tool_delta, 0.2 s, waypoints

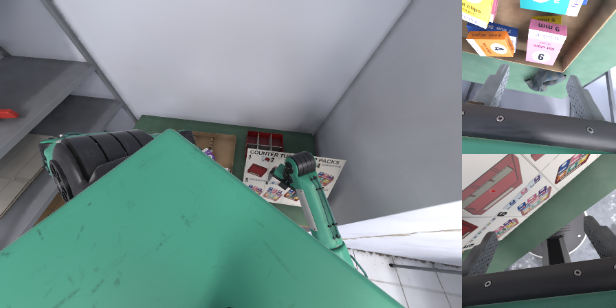R 222 648 229, 0 100 0, 77 0 -64, 110. L -312 711 406, -57 82 4, -5 1 -100, 74. Base. Camera 1658, 0 85 52, 100 0 0

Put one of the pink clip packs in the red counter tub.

R500500500 L509503517500500500498 B500500500
